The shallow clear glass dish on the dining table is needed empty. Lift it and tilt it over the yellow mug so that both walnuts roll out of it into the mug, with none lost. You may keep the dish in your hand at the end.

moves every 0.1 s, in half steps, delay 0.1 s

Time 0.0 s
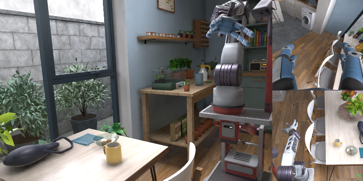C510 R589489461481543412404473508126t518426647i518574647m482574647r482426647e657446590

hold
Rt500498499i500503499m500503499r500497499
Rt500490495i500510495m500510495r500490495
Rt500481488i500520489m500520489r500480489
Rt500477483i500524484m500524484r500476484
Rt500482485i500519486m500519486r500481486
Rt500491491i500511491m500511491r500489491
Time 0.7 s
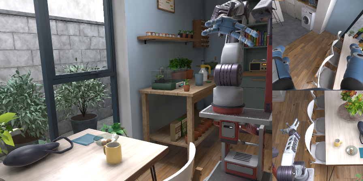C510 R589489461481543412404473508126t518404632i518595635m482595635r482405635e657446590

Rt500497497
hold
hold
R493500498500502500500
R482500496502504499500
R461502490506508498500
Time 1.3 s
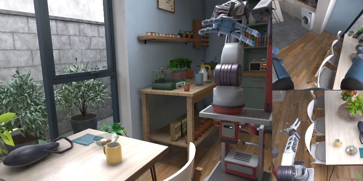C510 R589489461480543412404473508126t518399627i518602629m482602629r482398629e657446590

R443504488507512496500
R421508485509516495500
R402512487509518495500
R388518488510522492500
R384520493510522492500
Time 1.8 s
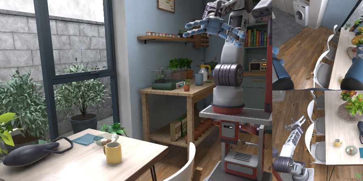C510 R570491458472550418405476518126t518399627i518602629m482602629r482398629e653439577

R381524498510522492500
R381528505510522492500
R383532510510522492500
R385534516510522492500
R388538524508522493500
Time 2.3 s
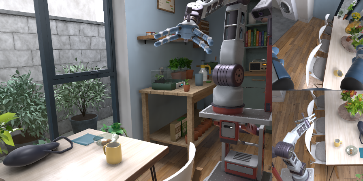C510 R541498459462559429408481533126t518399627i518602629m482602629r482398629e639431557

R391540527508520493500
R393544532508520493500
R394546536508520491500
R398548541508520491500
R402552546508518491500
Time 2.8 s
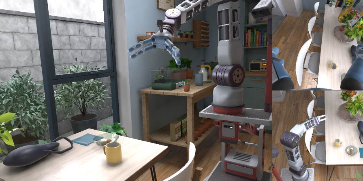C510 R513509467456567440413486547126t518399627i518602629m482602629r482398629e621430544

R405554549508518491500
R407556555508518491500
R410558558508518491500
R415560561506518492500
R420564563506518492500
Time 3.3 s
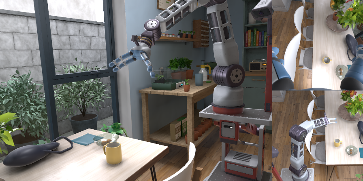C510 R490523481454574451420489559126t518399627i518602629m482602629r482398629e601433537

R423564566506518492500
R427568570506518492500
R431570570506516492500
R436572573506516492500
R439572576506516492500
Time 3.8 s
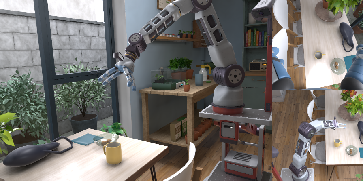C510 R472540499454580461428493569126t518399627i518602629m482602629r482398629e581439537

R444574576505516490500
R448578577505514490500
R454580577505514490500
R460582579506516492500
R463584578505516490500
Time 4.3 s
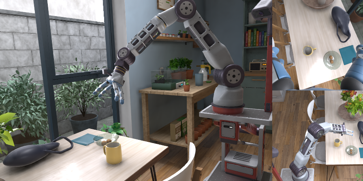C510 R459559518457585469437496577126t518399627i518602629m482602629r482398629e563449541

R468586579505514490500
R473590577503512490500
R479592575503512490500
R484596571505512490500
R489600567505512490500
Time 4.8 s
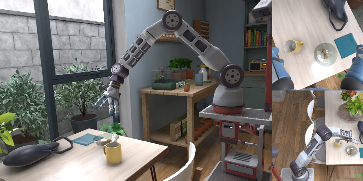C510 R452581538462590477446499584126t518399627i518602629m482602629r482398629e548461548

R496596556505510490500
R500588542503508490500
R505568526504504492500
R505548513502502495500
R503524503
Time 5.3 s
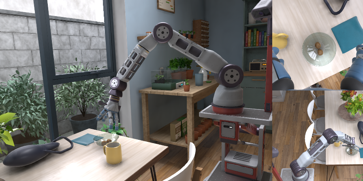C510 R452602549468593482451500587126t518399627i518602629m482602629r482398629e537475553

hold
hold
R500502500i500499500m500499500r500501500
R500510500t500504503i500495503m500495503r500505503
R498520501t500505504i500494503m500494503r500506503
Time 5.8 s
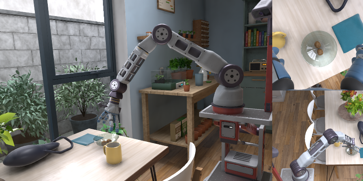C510 R452605549469593482451500587126t518399627i518600630m482600630r482400630e535477553

R496540499i500494503m500494503r500506503
R494556500t500505504i500494503m500494503r500506503
R493566498t500506505i500494504m500494504r500506504
R493564498i500495504m500495504r500505504
R495550498t500505504
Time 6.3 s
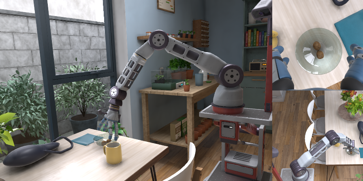C510 R451617549469593482451500587126t518407634i518590636m482590636r482410636e531484554

R495532498t500505504i500496503m500496503r500504503
R497514499t500505503i500495503m500495503r500505503
Rt500505503i500495503m500495503r500505503
R500500500t500504503i500496503m500496503r500504503
Ri500497502m500501499r500503502
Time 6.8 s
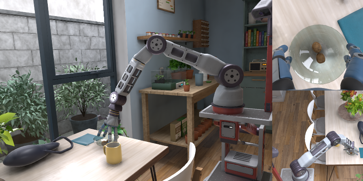C510 R450623549469593482451500587126t518415639i518583641m482584640r482417641e528490554

Rt500503503i500496503m500502499r500504503
Rt500504503i500495503r500504503
Rt500505503i500501500r500504503
Rt500505503i500501499r500501500
R500500500t500504502
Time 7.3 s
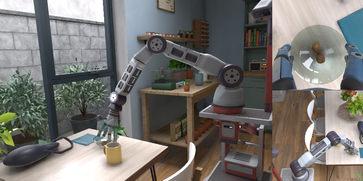C510 R450623548469593482451500587126t518421644i518583642m482586639r482420644e528490554

Rt500503502
Rt500502501
Rt500502501r500499500
Rt500503500i500492504m500492504r500507503
Rt500515504i500474509m500474510r500525508
Rt500527505i500457509m500458510r500543508
Rt500530506i500453508m500456509r500546507
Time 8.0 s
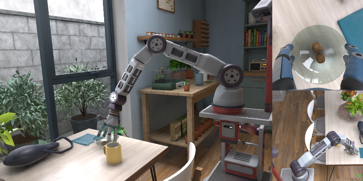C510 R450622549468593482451500587126t518426646i518580643m482581642r482424645e528490554

Rt500529505m500460508r500543506
Ri500454507m500463508r500540506
Rt499528505i500455507
R500498500r500538506
R500490500
R499478498500496500500
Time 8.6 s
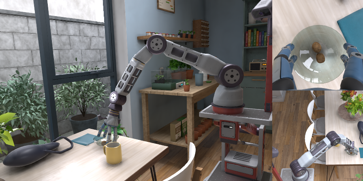C510 R450622549469593482451500587126t519428646i518578643m482576643r482429645e528490554

R501462496501488497500
R502454493502476495500t499529505m500464508
R502446489504468494500t499530505
R505448484506464494500
R506452479508462493500
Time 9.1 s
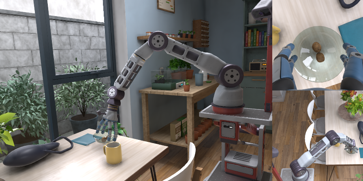C510 R451614547474594480440500580126t520428647i518577644m482575643r482430646e530485553

R507458478508462491500
R509462476509464490500
R509464471510464492500
R510468467513464494500t498531505i501456507m501466508r501537506
R512472468513464494500
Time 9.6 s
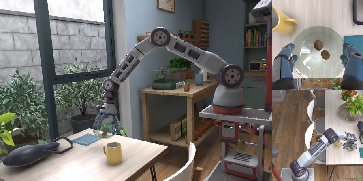C510 R453604541487597481417500556126t520428647i518577644m482575643r482430646e532481549

R511476464513464494500
R512478466513464494500i501456506m501465507r501537505
R511482464515464495500
R514484466516464497500i501456506m501466507r501537505
R513486464516464497500i501456506m501466507r501536505
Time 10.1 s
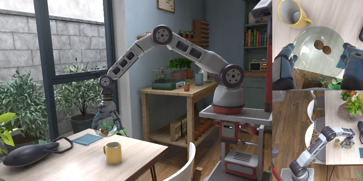C510 R456598533497599489404500528126t519429647i518577644m482575643r482431646e533480542

R514488466516464497500i501456506m501466507r501536505
R512492466516464499500i501456506m501466507r501536505
R512492468517464500500t498532505i501456507m501467507r501536506
R513494470517466500500i501456507m501467507r501536506
R512496473517466500500i501456506m501467507r501536505
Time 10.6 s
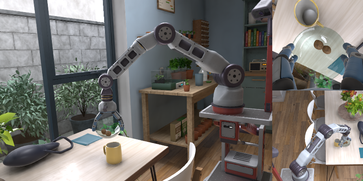C510 R459596525500600503400500496126t519429647i518577644m482575643r482431646e535478533

R509498476516470503500i501456506m501467507r502537505
R507500483512476504500i502456506m502467507r502537505
R504500488508482504500i502457507m502467507r502536506
R502498495504490501500i502457507m502467507r502536505
Ri502456507m502467507r502536505
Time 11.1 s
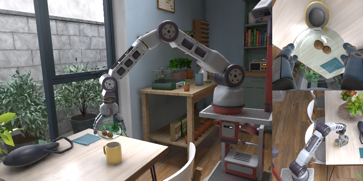C510 R461596521496599514404500473126t519429647i518577644m482576643r482431646e537477527

Ri502456506m502467507r502536505
Ri502456507m502467507r502536505
Ri502457507m502467507r502536505
Ri502457507m502468507r502536505
R501498497505500502500t498533504i502456507m502468507r502536505
R501496496510500503500i502456507m502468507r502536505
R503494490518500504500t498532504i502457507m502468507r502536505
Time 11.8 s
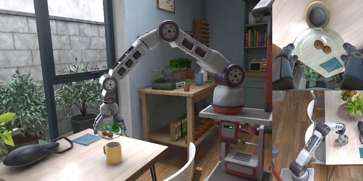C510 R461596520495599516404500471126t519429647i518577644m482576643r482431646e537477526

R505492490526500508500i502457507m502467507r502535505
R506492485531500511500i502456507m502467507r502535505
R506492485531500511500i502456507m502467507r502535505
R505492484533500510500i502457507m502468507r502535505
R507492483533500510500i502457507m502468507r502535505
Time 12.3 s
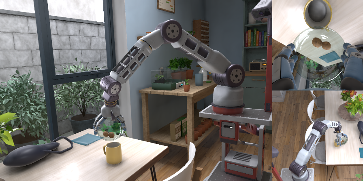C510 R462594518489592538404500471126t519429647i518577644m482576643r482431646e539478518

R506492481533500510500i502457507m502468507r502535505
R505492484529500509500i502456507m502468507r502535505
R504494486522500507500t497532504i502456507m502468507r503535505
R504496492515500506500i503456507m502468507r503535505
Ri503456507m503468507r503535505
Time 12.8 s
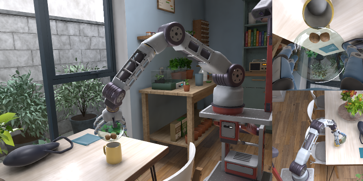C510 R463592515482579558404500471126t519429647i518577644m482576643r482431646e540482508

R501498497504500501500i503456507m503468507r503534505
Ri503456507m503468507r503534505
Ri503456507m503468507r503534505
Ri503456507m503468507r503534505
R500498500503500501500i503456507m503468507r503534505
R501496497505500502500i503457507m503468507r503534505
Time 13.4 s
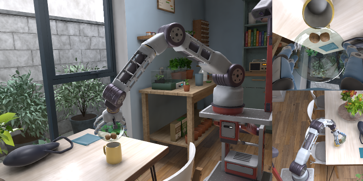C510 R463592515482578560404500471126t519429647i518577644m482576643r482431646e540483506

R504494494511500502500i503457507m503468507r503534505
R506492494518500504500i503457507m503469507r503534505
R508492491522500507500i503456507m503469507r503534505
R507494489523500507500i503456507m503469507r503534505
R506496485523500507500t498533504i503456507m503469507r503534505
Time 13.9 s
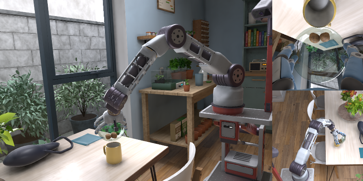C510 R464591514479570568404500471126t519429647i518577644m482576642r482432646e541485503

R506502485523500507500i503456507m503469507r503534505
R505500484524500509500i503456507m503469507r503534505
R505500484523500507500i503456507m503469507r503534505
R505498484523500507500i503456507m503469507r503534505
R507498485523500507500i503456507m503469507r503533505
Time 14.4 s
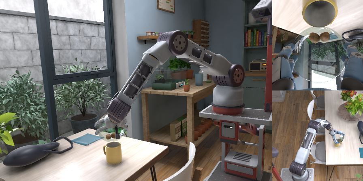C510 R465590510476554581404500471126t519430647i518578644m482576642r482432646e540493495

R506500485524500509500i503456507m503469507r503533505
R506502485524500509500i503456507m503469507r503533505
R506502485523500507500i503456507m503469507r503533505
R506502485523500507500i503456507m503469507r503533505
R504502486521500506500i503456507m503469507r503533505
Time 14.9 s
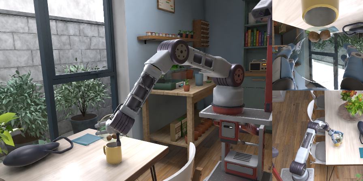C510 R466590507473535590404500471126t519430647i518578644m482576642r482432646e540503488

R503502490516500505500i503456507m503469507r503533505
R502500495510500505500i503456507m503469507r503533505
R503500497505500502500t497534504i503456507m503469507r503533505
Ri503456507m503469507r503533505
Ri503456507m503469507r503533505
